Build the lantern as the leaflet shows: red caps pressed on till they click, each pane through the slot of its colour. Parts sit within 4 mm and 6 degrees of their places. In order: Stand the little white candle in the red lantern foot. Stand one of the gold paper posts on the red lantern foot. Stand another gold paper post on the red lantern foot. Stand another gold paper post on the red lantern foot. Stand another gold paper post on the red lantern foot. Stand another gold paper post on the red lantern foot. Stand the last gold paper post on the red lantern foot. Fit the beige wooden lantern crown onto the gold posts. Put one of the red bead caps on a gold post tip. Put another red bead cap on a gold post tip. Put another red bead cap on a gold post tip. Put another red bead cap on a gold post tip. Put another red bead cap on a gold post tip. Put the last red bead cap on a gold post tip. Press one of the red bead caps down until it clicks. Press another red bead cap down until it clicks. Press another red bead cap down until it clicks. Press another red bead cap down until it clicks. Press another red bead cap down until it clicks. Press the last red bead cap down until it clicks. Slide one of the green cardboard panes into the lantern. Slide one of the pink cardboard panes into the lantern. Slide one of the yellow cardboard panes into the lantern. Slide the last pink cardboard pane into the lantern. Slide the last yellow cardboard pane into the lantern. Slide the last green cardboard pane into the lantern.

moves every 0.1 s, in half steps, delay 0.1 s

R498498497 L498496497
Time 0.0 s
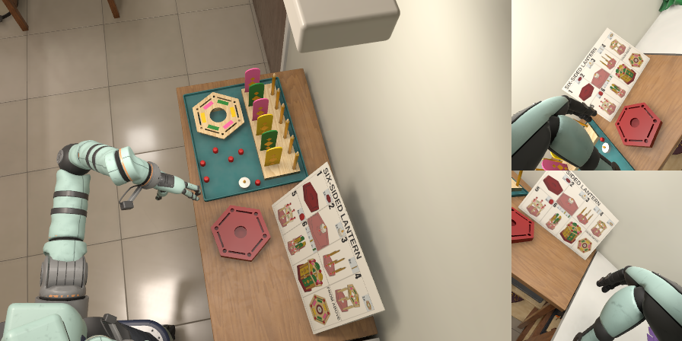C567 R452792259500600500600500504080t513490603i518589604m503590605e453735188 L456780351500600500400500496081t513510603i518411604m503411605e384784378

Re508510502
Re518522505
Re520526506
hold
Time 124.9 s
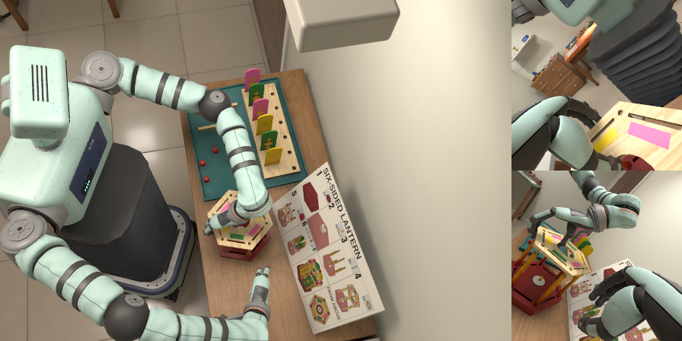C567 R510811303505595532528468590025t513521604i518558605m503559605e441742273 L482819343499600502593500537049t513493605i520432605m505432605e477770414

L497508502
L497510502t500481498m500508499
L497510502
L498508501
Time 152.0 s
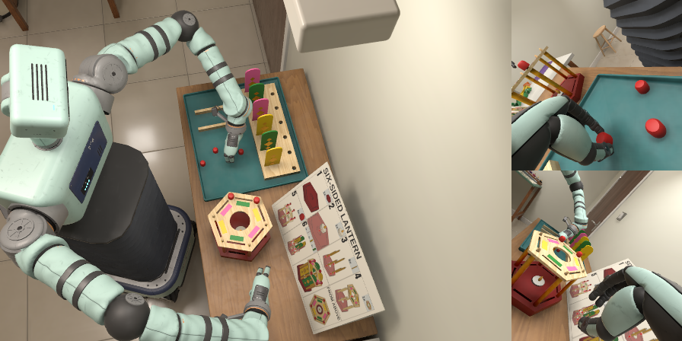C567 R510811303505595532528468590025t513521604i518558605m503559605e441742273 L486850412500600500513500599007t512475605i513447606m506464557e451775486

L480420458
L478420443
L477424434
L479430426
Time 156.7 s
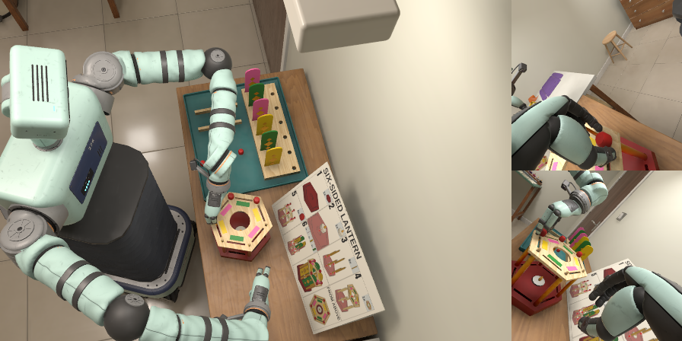C567 R510811303505595532528468590025t513521604i518558605m503559605e441742273 L476819352500600500514500599016t513480605i513441606m506464561e477768447

L498490501t500502500i500498500m500500501
L497476502
L492470505
L481474515
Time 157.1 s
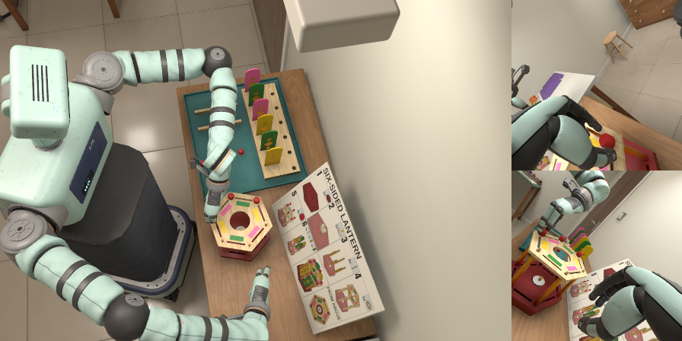C567 R510811303505595532528468590025t513521604i518558605m503559605e441742273 L476816352500600500514500599018t512482605i512439606m506464562e477766447

L469488534499498503500
L457504556502496506500
L455520574502494506500
L460532583501492509500
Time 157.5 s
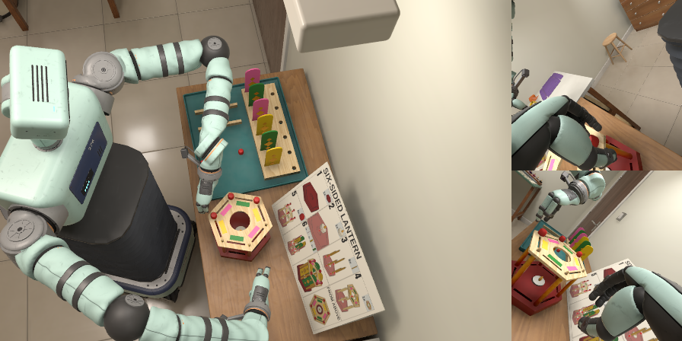C567 R510811302505595532528468590025t513521604i518558605m503559605e441742273 L469816361497600500511500599018t512482605i512439606m506464562e475764454

L470538586500492512500
L477544586502492511500
L483548585502492511500
L489550583502492511500
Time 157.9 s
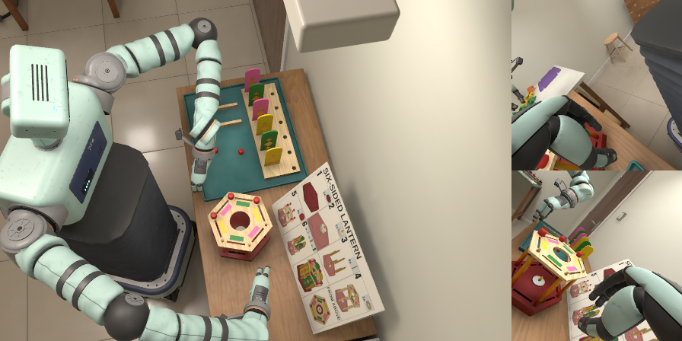C567 R510811303505595532528468590025t513521604i518558605m503559605e441742273 L463825380490600500505500600018t512482605i512439606m506464562e466767472

L494550583501492509500
L497552580501494509500
L500554578501494509500
L503556574500494507500
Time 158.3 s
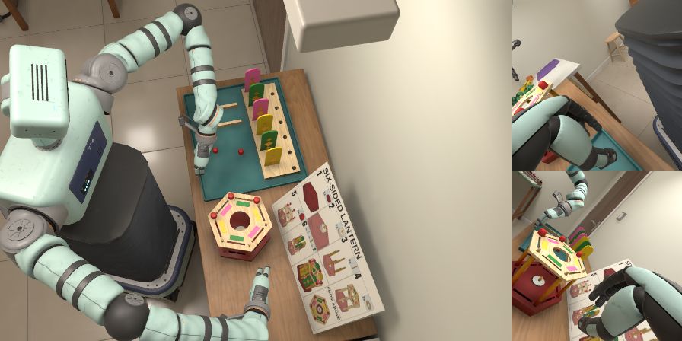C567 R510811303505595532528468590025t513521604i518558605m503559605e441742273 L461837398483599499499501600018t512482605i512439606m506464562e454767485

L504550562500496504500
L503538538502498503500
L502522518
hold
